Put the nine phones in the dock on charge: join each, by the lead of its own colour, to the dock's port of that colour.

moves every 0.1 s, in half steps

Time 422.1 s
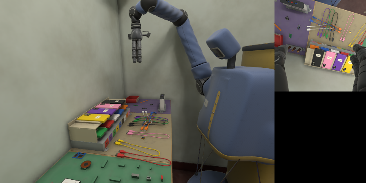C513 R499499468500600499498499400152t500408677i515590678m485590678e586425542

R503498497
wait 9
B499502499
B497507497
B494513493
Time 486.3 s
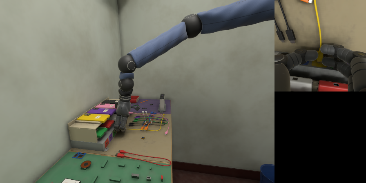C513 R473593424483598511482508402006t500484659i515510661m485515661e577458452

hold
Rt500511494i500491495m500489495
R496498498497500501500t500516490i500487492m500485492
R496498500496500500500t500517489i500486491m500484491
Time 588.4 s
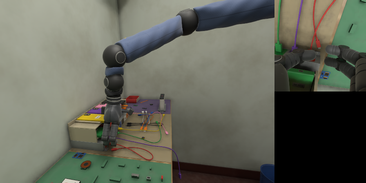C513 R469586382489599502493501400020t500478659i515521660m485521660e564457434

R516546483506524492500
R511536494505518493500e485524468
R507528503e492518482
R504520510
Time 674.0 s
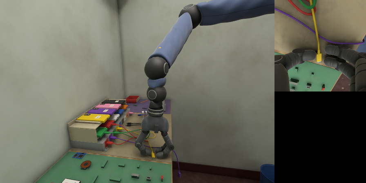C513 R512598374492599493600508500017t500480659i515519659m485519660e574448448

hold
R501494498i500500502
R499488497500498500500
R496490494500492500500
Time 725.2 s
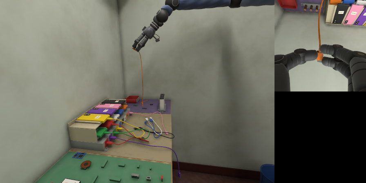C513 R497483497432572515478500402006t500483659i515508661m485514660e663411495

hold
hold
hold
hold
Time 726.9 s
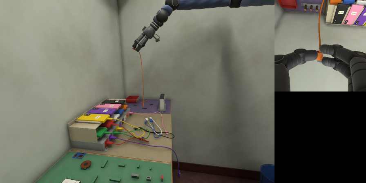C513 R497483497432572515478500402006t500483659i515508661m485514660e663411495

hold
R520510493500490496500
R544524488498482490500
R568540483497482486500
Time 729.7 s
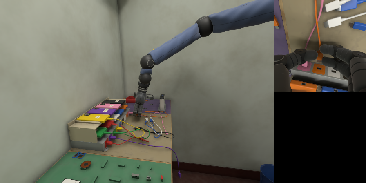C513 R493592467476596516483512402006t500483659i515508661m485514660e607454479

R466506488504522502500
R479498498502508501500
hold
hold
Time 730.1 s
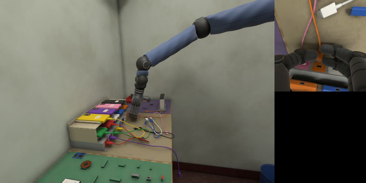C513 R489593467477596518477513404006t500483659i515508661m485514660e601457475

R501496498
hold
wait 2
R501498498
hold
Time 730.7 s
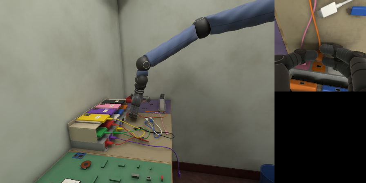C513 R489593468477596518477513404006t500483659i515508661m485514660e601457475

R501496498
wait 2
R487496501498502495500
R474496505496502490500
R473496502
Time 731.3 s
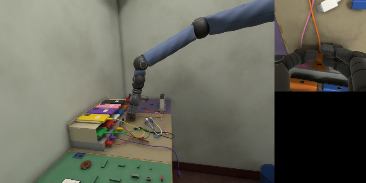C513 R486593468481597517477512403006t500483659i515508661m485514660e597458472

R482496501
R490494502
R496494500
hold
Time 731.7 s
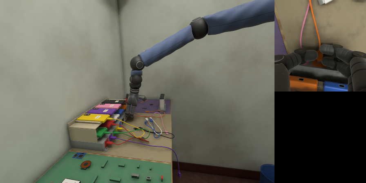C513 R483593469482597516477512403006t500483659i515508661m485514660e595458470

R496496498
hold
hold
R501494498
R502494496
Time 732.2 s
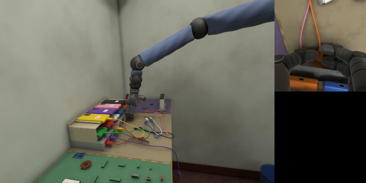C513 R483593469482597516477512403006t500483659i515508661m485514660e595458470

hold
hold
R499496497
R494496498
hold
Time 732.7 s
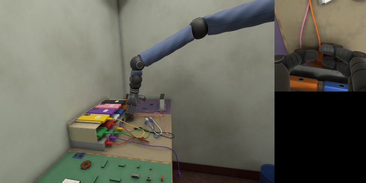C513 R483593469482597517477512403006t500483659i515508661m485514660e594458470

hold
R498496499
hold
hold
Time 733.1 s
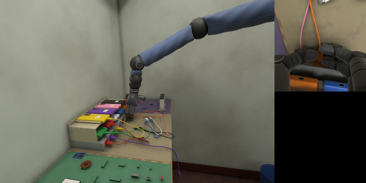C513 R483593469481597517477512403006t500483659i515508661m485514660e594458470

hold
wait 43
R496496498498500499500t500512493i500490494m500491495
R496496500496500500500t500517489i500485491m500486492
R494496500t500520487i500483489m500484491
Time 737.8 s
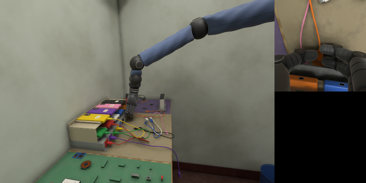C513 R483593469482597515477511403006t500483659i515508661m485514660e595459470

Rm500483491
R492498499509500499500
R491498496517500496500t500520487
R490498498510502498500
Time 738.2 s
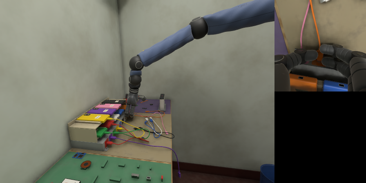C513 R483592469483596520478516404005t500483659i515508661m485514660e592458467

R489498500497502501500
R488498504492500503500
R485500505
R484498502
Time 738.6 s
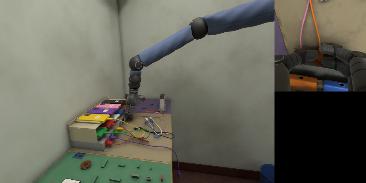C513 R482593469482597518477513404005t500483659i515508661m485514660e593459468

R482498501
hold
hold
hold
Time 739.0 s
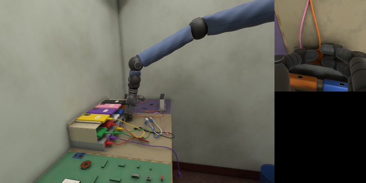C513 R481593469482597518478513403005t500483659i515508661m485514660e592459468

hold
R488496502
hold
R494496500
R501496498
Rt500515491i500489492m500488494
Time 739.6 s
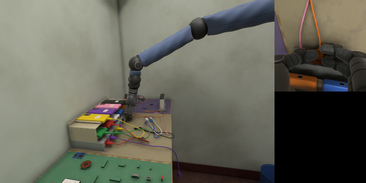C513 R481593469481597518478513403005t500483659i515508661m485514660e593459468

Rt500504496i500501496m500498497
Rt500497499i500510499m500505500
Rt500495500i500512499m500506500
Ri500511501m500506501
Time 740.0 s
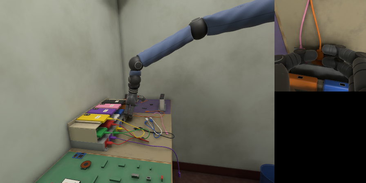C513 R481593469482597518477513404012t500481658i515516660m485516659e593459468

Rt500497500i500505500m500506501
Ri500501500m500506501
Ri500499500
hold
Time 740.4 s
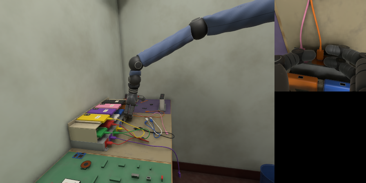C513 R481593469482597518477513404019t500478658i515520660m485520659e593459468

Rt500501500
Rm500504502
hold
R499498497501500498500t500497500i500503500m500507502
R501502498506496496500
R503506499511492494500m500507502e469502474
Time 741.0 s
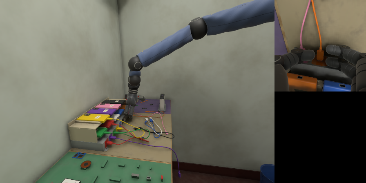C513 R482594469483597520480516403024t500477658i515522660m485525661e592459467

R503508499515490491500
R504506500515492491500m500502500
R505504498509496495500m500499499
Rm500496499
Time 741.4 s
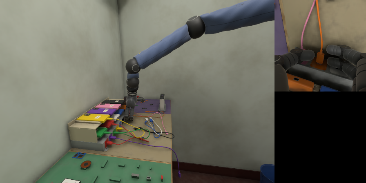C513 R482595470487596526485524404026t500476658i515522660m485527661e587458463

Rm500496499
Rt500503500i500496500m500496499
Rt500504501i500495500m500494500
Ri500495500m500495500
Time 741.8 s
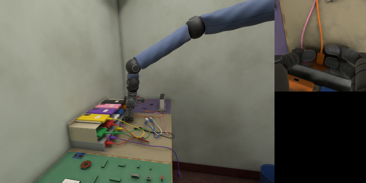C513 R482595470487596526485524404018t500479659i515519660m485521660e587458463

Rt500503500i500495500m500495500
Rt500503500i500495500m500495500
Rt500503500i500495500m500495500
Rt500499500i500495500m500500499
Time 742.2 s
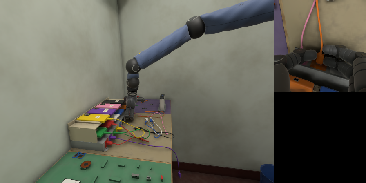C513 R482595470487596526485524404011t500481659i515513660m485517661e587458463

Ri500495500m500500499
R501496498i500495500
Rt500504498i500498498m500497499
Rt500512494i500493495m500491496
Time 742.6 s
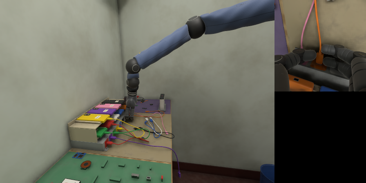C513 R482595470487596526485524404010t500481658i515511660m485517660e587458463

Rt500516492i500490493m500488494
hold
Rm500489495
Ri500489495
R497496497
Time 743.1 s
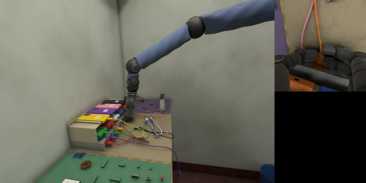C513 R482595470487596526485524404008t500483658i515511660m485516659e587458463

R494496498
R492496499t500514492i500488494m500488494
R487496501t500516491i500487493m500486494
R485496500t500517489i500485491m500485492
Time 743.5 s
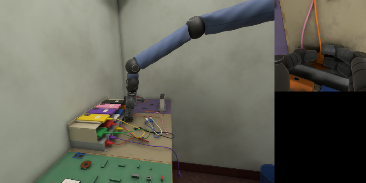C513 R481595470487596526485524404007t500484658i515510660m485516659e586459462

R485494500t500518489m500484492
R485494500
hold
hold
